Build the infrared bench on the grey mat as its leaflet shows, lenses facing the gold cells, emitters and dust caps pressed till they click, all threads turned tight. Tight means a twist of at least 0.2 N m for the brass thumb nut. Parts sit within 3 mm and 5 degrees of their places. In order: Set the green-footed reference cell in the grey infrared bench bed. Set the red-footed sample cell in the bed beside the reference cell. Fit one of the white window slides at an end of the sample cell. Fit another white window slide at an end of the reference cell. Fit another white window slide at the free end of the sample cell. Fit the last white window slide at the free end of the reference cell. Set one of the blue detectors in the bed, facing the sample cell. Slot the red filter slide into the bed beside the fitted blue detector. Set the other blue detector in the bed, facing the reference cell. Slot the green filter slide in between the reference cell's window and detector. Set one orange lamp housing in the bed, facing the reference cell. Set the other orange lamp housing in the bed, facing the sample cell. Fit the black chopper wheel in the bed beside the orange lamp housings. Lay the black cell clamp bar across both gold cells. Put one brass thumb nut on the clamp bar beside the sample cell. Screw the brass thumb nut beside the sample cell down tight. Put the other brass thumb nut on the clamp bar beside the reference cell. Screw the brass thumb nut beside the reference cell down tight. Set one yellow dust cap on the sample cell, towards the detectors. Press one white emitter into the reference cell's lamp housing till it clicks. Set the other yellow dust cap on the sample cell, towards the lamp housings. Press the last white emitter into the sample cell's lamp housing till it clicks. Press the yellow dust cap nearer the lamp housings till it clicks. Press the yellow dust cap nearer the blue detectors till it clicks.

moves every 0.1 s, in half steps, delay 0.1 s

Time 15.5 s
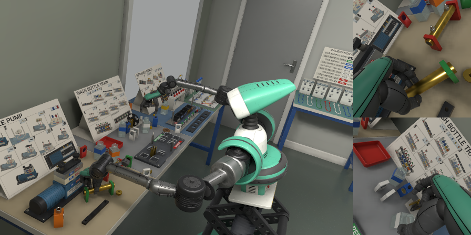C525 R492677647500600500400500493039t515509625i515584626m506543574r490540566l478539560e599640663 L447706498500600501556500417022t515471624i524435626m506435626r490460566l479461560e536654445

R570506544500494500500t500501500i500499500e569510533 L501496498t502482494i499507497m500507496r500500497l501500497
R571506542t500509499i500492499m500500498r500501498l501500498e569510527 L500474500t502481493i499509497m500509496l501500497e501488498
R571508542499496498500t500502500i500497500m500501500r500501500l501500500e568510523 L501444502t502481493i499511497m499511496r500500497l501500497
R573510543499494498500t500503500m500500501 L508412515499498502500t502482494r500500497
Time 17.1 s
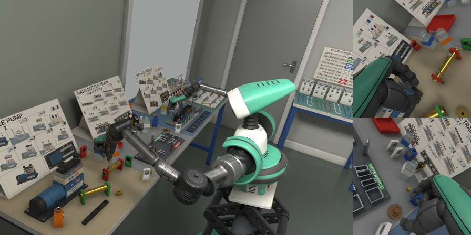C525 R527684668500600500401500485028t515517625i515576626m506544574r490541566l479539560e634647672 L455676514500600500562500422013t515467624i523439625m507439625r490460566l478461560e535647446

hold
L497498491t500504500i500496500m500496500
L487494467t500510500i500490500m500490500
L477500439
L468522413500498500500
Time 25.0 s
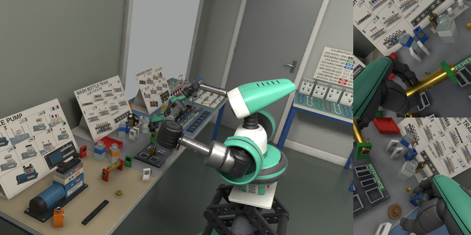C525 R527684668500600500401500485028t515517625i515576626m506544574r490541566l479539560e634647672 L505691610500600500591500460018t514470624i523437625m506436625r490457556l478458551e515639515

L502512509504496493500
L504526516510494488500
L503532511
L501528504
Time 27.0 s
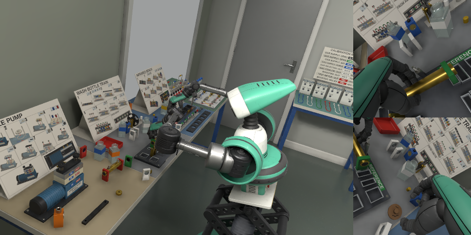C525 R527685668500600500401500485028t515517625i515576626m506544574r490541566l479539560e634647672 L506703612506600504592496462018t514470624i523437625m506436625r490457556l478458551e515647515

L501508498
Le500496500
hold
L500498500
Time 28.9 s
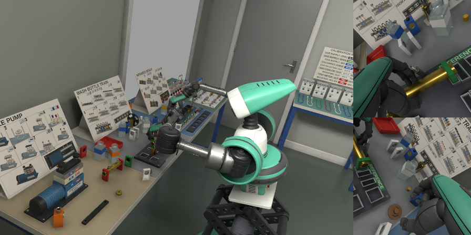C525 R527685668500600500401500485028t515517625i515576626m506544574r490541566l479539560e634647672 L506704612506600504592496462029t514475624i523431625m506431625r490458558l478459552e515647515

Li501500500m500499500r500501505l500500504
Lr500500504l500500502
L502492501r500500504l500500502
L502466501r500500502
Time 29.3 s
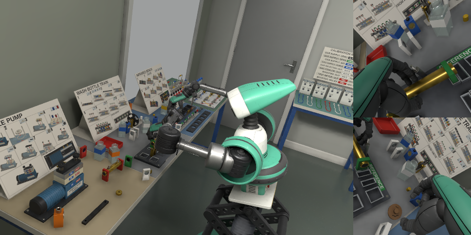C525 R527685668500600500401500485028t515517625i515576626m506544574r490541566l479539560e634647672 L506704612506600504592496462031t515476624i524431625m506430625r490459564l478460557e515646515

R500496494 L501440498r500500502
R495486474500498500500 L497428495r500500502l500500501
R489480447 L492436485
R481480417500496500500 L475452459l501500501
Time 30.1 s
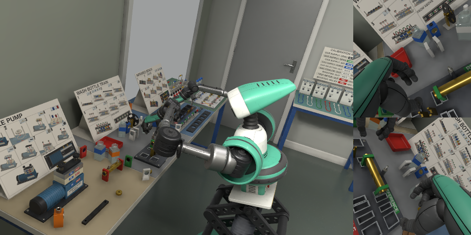C525 R521680639500600500402500480028t515517625i515576626m506544574r490541566l479539560e624644671 L494685593505600503592497462031t515476624i524431625m506430625r490460566l479461559e513641496

R475498382499492502500e439484486 L434490394499502504500e512504397
R475498382499494502500e434482482 L434492394499502504500e519508401
R477500382500494500500e430484477 L434498392498502501500e523512411
R475500382500494500500e425484471 L434498392498502501500e527512416
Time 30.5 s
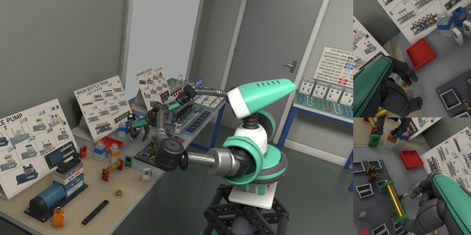C525 R515680611500600500403500474028t515517625i515576626m506544574r490541566l479539560e610640667 L478684568503600502592498460031t515476624i524431625m506430625r490460566l479461560e517642475

R475502382500494500500e423486464 L434500392497502503500e529514423
R477506382498494499500e423486458 L436502395e531512432
R476504384498492501500e425486452 L442502403e532510441
R476508384499492502500e424490446 L454506423499500502500e525508459
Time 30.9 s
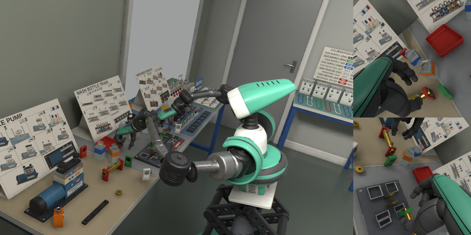C525 R510681590501600500405501470028t515517625i515576626m506544574r490541566l479539560e593637658 L466684549502600501591499459031t515476624i524431625m506430625r490460566l479461560e523645461

R476510384499494502500e425492438 L468506448
R476514384500494500500e425496429 L485504474498500501500
R476516384499494502500e431500425
R476520384499494502500e436504420
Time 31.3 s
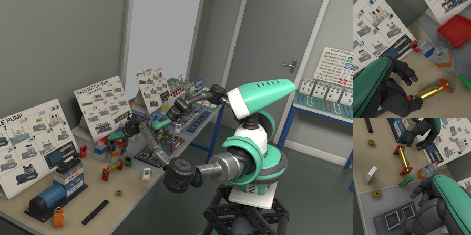C525 R505684565500600500406501466028t515517625i515576626m506544574r490541566l479539560e577636644 L462685542501600500591499459031t515476624i524431625m506430625r490460566l479461560e525646457

R478524387499494502500e444502416
R478532393499494502500
R480540406499494502500
R486544435
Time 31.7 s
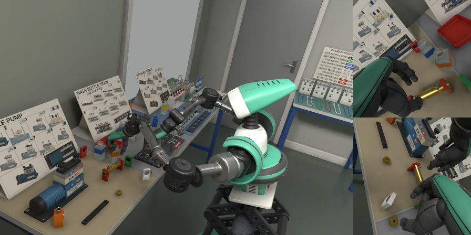C525 R501691542500600501408500461028t515517625i515576626m506544574r490541566l479539560e566638626 L462685542501600500591499459031t515476624i524431625m506430625r490460566l479461560e525646457

R494538465
R498522487
hold
hold
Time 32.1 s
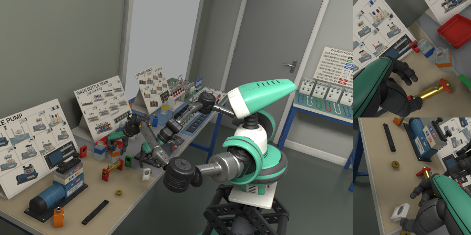C525 R500696537500600500408500461028t515517625i515576626m506544574r490541566l479539560e564641622 L462685542501600500591499459031t515476624i524431625m506430625r490460566l479461560e525646457

L500500500
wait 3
L500500500
hold
hold
R499518504501498498500
R500534508
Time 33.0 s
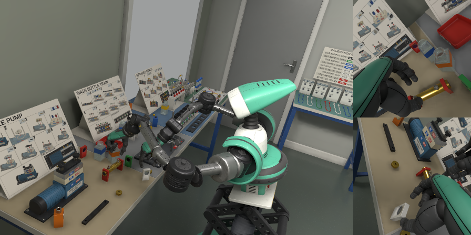C525 R499697538500600500408500461028t515517625i515576626m506544574r490541566l479539560e564642622 L462685542501600500591499459031t515476624i524431625m506430625r490460566l479461560e525646457

R500540506e499514504
R499532502e498510499
R500518500e499504498
hold
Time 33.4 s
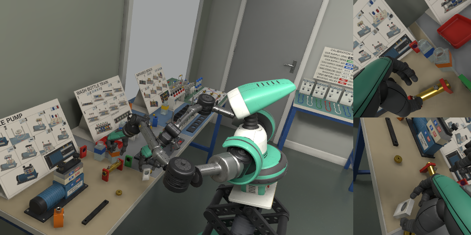C525 R499704538501600500408501460028t515517625i515576626m506544574r490541566l479539560e564644622 L462686542501600500591499459031t515476624i524431625m506430625r490460566l479461560e525646457

R502500499 L502500501
hold
R500500500t500503500i500497500 L501502502500502500500
Rt500505500i500494500 L500514513501506502500
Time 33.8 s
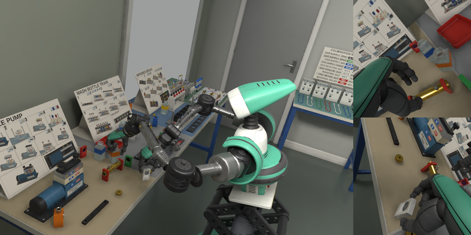C525 R499704538500600500408501460027t515518625i515576626m506544574r490541566l479539560e564644622 L462686542501600500591499459031t515476624i524431625m506430625r490460566l479461560e525646457

Rt500505500 L499530523501510502500
Rt500505500i500494500 L500546521500508500500
Rt500504500i500494500 L498556512500504500500
Rt500505500i500499500 L501560504
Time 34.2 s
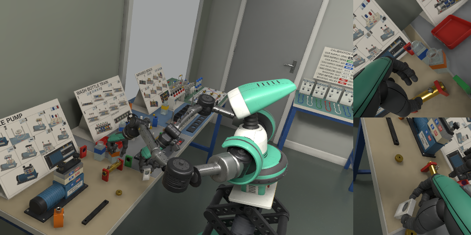C525 R499704538500600500408500460019t515523625i515570626m506544574r490541566l479539560e564644622 L462693546500600500589500454031t515476624i524431625m506430625r490460566l479461560e524649459

Rt500507498i500493498m500500499r500500499l500500499 L502560501
Rt501514496i502485495m500500497r500500497l500500497 L501552498
Rt501518495i502479494 L500542500
Rt502519494m500500497r500500497l500500497 L500522500
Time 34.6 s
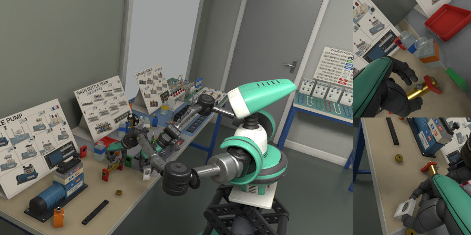C525 R499704538500600500408501460017t515524624i515568625m506544572r490540564l479539558e564644622 L462705546500600500589500454031t515476624i524431625m506430625r490460566l479461560e524652459

Rt502520494i503481494m500500497r500500497
Rm500500497l501501498
Rm500500497r500500497l501501498
hold
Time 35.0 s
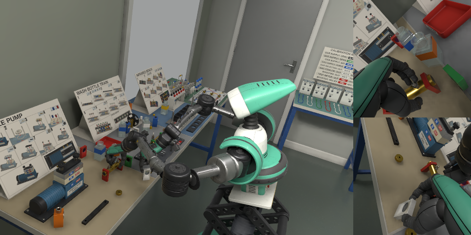C525 R499704538500600500408501460016t515525624i516568625m506544568r491540561l479540555e564644622 L462707546500600501589500454031t515476624i524431625m506430625r490460566l479461560e524652459

Rm500500497r499500497l500500498 L500500500
Lt500496500i500505500m500505500
Rm500500497r500501498l500500498
Lt500496500i500505500m500505500
Lt500497500i500505500m500505500
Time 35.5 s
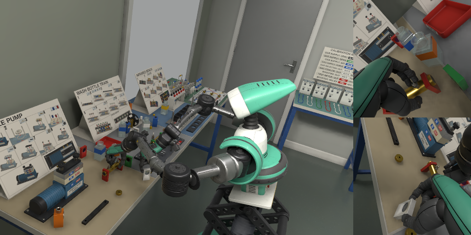C525 R499704538500600500408501460016t515525624i516568625m506544564r490541557l479540552e564644622 L461707546500600501589500454023t515473624i524435625m506434625r490460566l479461560e524652459

Rm500501499r499501499l500501499 Lt500497500i500501500
Lt500496499i499503499m500501499r500500499
Lt501487497i499506498m500504498r500500497l500499498
Rr500502499 Lt502479493i498510496m499508496l501500497
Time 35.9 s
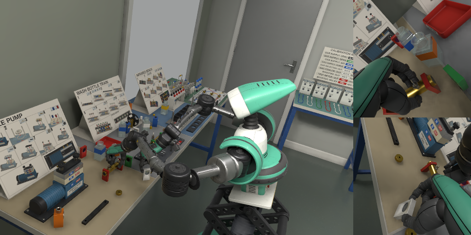C525 R499704538500600500408501460017t515525624i516568625m506545563r490542556l478541551e564644622 L461707546500600501589500454021t515472624i524436626m506436625r490460566l479461560e524652459

Lt502479493i498511496m499510496r500500497l501499497
Lt502479493i498512496m499511496r500500497l501499497
Lr500500497
Lr500500497l500500498
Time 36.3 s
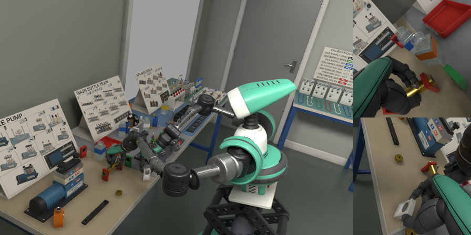C525 R499704538500600500408501460017t515525624i516568625m506545563r490543556l478541551e564644622 L462707546500600500589500454018t515470624i523437625m506437625r490460562l479460556e524652459

Lr500500497l500500498
hold
L501484498r500499497l500499498
L501458498e504482495
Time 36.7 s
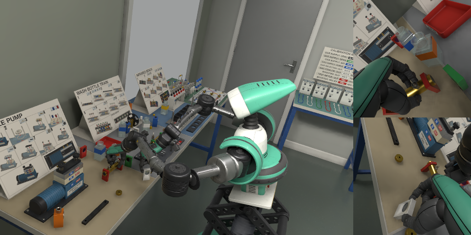C525 R499704538500600500408501460017t515525624i516568625m506545563r490543556l478541551e564644622 L462706546500600500589500454018t515471624i523437625m506437625r490459558l479460553e524652459

L498426491500502500500
L496398478500504500500r499499499l500499499
L491390460500508500500
L484394441500512500500
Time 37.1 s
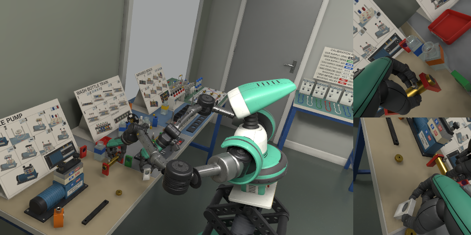C525 R499704538500600500408501460017t515525624i516568625m506545563r490543556l478541551e564644622 L461690543500600501588500452018t515471624i523437625m506437625r490458557l478458552e526647456

L479408423500514500500
L475422409500516500500
L474442398500518500500
L472460393500520500500
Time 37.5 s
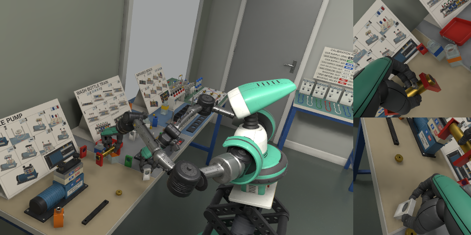C525 R499704538500600500408501460017t515525624i516568625m506545563r490543556l478541551e564644622 L455671523500600501581501442018t515471624i523437625m506437625r490458556l478458551e531646450

L473480402500520500500
L479494425499516502500e516498482
L489502453
L496500480
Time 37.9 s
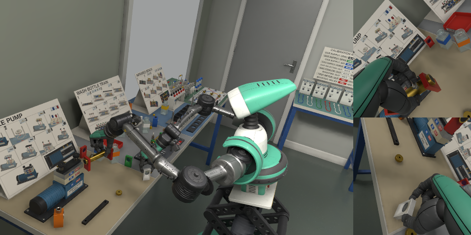C525 R499704538500600500408501460017t515525624i516568625m506545563r490543556l478541551e564644622 L450669507499600501574501433018t515471624i523437625m506437625r490458556l478458551e535646446

L499498496498502499500
hold
hold
Lt501478493i499511497r500499499
